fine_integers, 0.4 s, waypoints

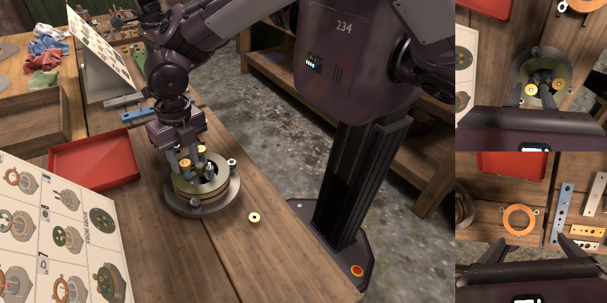R 427 -335 202, 0 0 -100, 19 -98 0, 110. L 484 -17 122, 0 0 -100, -98 -20 0, 38. Base. Camera 574 424 537, -30 -68 -66, -90 44 -5
42714,-33464,20175,-31226,-2974,12,11000,48351,-1711,12250,24303,-19891,-82,3759,0,0,0

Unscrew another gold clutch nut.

42702,-33518,20155,-31184,-2845,81,11000,48364,-1646,12204,24336,-19862,-41,0,0,0,0
